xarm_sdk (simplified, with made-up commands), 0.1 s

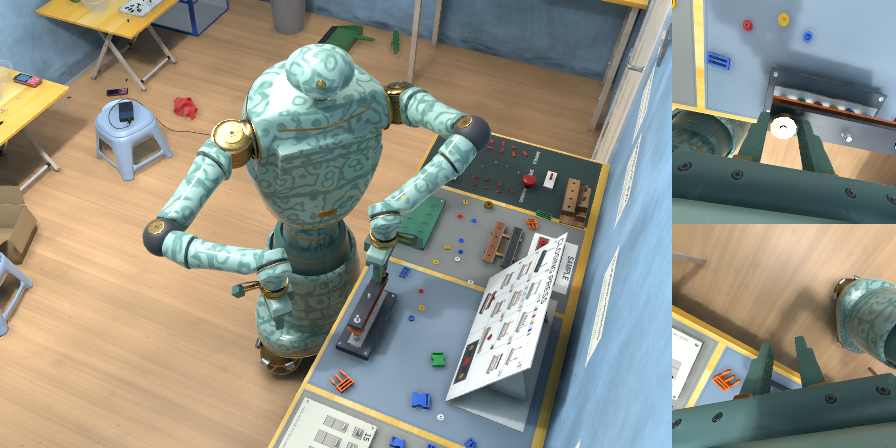R 492 -267 118, 0 0 -100, -100 -1 0, 27. L 457 30 131, 0 0 -100, 69 -72 0, 35. Base. Camera 1425 -498 1479, -63 26 -73, 38 93 1
right.set_servo_cartesian([492.0, -266.9, 118.3, -179.8, -0.2, -89.5])
right.set_gripper_position(209)
left.set_servo_cartesian([457.3, 29.7, 131.4, 179.9, 0.0, 44.0])
left.set_gripper_position(267)
base.move(0.0, 0.0, 0.0)

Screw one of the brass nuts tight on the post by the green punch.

right.set_servo_cartesian([492.0, -266.7, 118.4, -179.8, -0.3, -89.5])
left.set_servo_cartesian([457.1, 29.8, 131.1, 179.9, 0.1, 44.0])
left.set_gripper_position(0)
base.move(0.1, -0.1, 0.0)
